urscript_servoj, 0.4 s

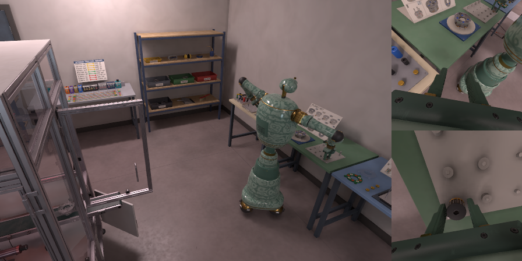R joints 71 72 -104 109 -130 69 -65, 346 -386 879, 0 0 -100, 100 -2 0, 42. L joints 47 128 -93 115 -28 65 -144, 184 463 1078, 38 -66 -65, -86 -51 0, 40. Torso joints 418. Base. Camera -1528 -1557 2198, 35 80 -49, 92 -40 0
servoj([1.2323, 1.2638, -1.8169, 1.9001, -2.2632, 1.2101, -1.1261]) # right
rq_move(157) # right
servoj([0.8188, 2.2361, -1.6201, 2.0027, -0.4946, 1.1306, -2.5095]) # left
rq_move(162) # left
set_torso([0.418])
set_base([0.000, 0.000, 0.0000])

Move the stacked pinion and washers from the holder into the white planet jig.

servoj([1.2309, 1.2623, -1.8167, 1.8995, -2.2646, 1.2085, -1.1238]) # right
rq_move(196) # right
set_base([0.000, 0.000, -0.0002])
